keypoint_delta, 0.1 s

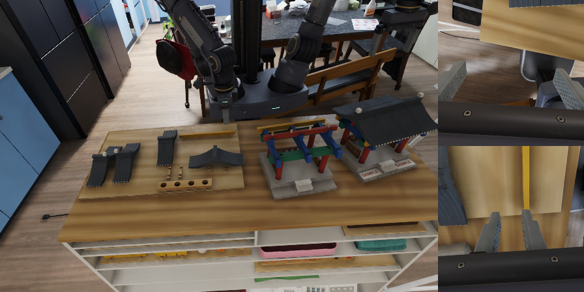R -17 541 731, 0 100 0, -3 0 100, 26. L 537 363 809, 0 100 0, -99 0 -14, 110. Base. Camera 650, -5 68 73, 100 8 0

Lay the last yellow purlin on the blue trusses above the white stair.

R460516517500499500501499500 L500500500500500501500500500 B500500500
